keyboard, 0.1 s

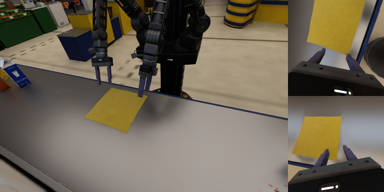R -278 442 629, -3 84 -54, -100 2 8, 55. L -45 447 525, -26 92 -30, 34 38 86, 81. Camera 1329, -7 67 74, 100 10 0

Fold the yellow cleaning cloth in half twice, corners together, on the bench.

R> a3 r2 s6 i1 e6 l8 z8 L> a3 r1 s6 i2 z9
